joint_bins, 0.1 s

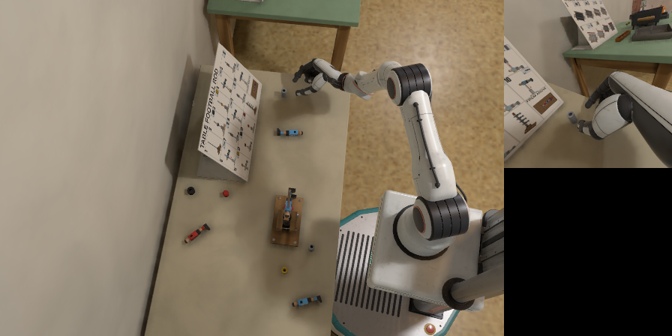R joints 64 68 87 -47 -47 98, 540 -544 57, 66 29 -69, 40 -92 1, 19, tips 22 38 177, 22 96 178, 9 62 105, -14 57 93, -30 56 85. Torso joints 589. Base. Camera 404 454 1759, 12 -34 -93, -97 -25 -4

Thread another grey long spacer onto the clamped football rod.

125 129 127 131 129 126 36 128 128 128 128 128 128 128 128 128 128 128 128 128 128 128 128 128 128 128
